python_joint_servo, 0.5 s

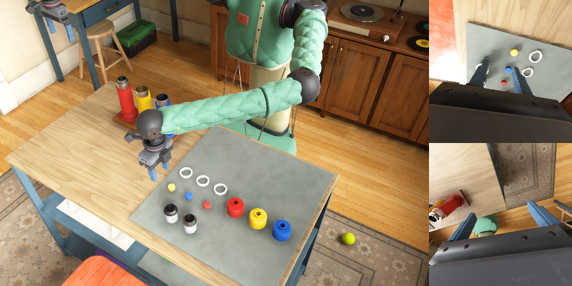R joints 114 61 -101 90 -78 100 -151, 781 -496 328, 0 0 -100, 0 -100 0, 110. L joints 92 28 -90 62 92 -92 -51, 991 205 161, 0 -1 -100, -100 -9 1, 51. Torso joints 559. Base. Camera 1510 827 1080, -56 -43 -71, -60 80 -1
right.servo_j([1.992, 1.064, -1.768, 1.569, -1.369, 1.749, -2.638])
right.gripper.move(0.110)
left.servo_j([1.611, 0.482, -1.571, 1.081, 1.608, -1.607, -0.882])
left.gripper.move(0.051)
torso.move(0.559)
base.move(0.000, 0.000, 0.000)

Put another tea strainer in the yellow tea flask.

right.servo_j([1.992, 1.065, -1.768, 1.570, -1.368, 1.749, -2.639])
left.servo_j([1.565, 0.470, -1.561, 0.911, 1.571, -1.577, -1.040])
